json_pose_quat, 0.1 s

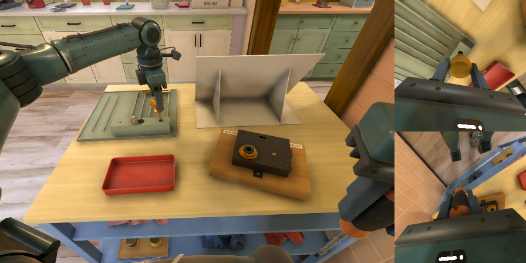R 259 -120 266, -1 -1 -100, 4 100 -1, 33. L 558 325 129, 1 0 -100, -71 -70 -1, 49. Base. Head 19 42. Camera 108 28 471, 70 25 -67, 33 -94 0
{"right": {"position": [0.259, -0.120, 0.266], "rotation": [0.006, -0.018, -1.000, 0.003], "gripper": 0.033}, "left": {"position": [0.558, 0.325, 0.129], "rotation": [0.002, -0.923, 0.385, -0.004], "gripper": 0.049}, "base": [0.000, 0.000, 0.000], "head": [0.340, 0.733]}

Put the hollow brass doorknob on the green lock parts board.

{"right": {"position": [0.259, -0.120, 0.267], "gripper": 0.000}, "left": {"position": [0.559, 0.324, 0.124], "gripper": 0.039}, "head": [0.338, 0.732]}
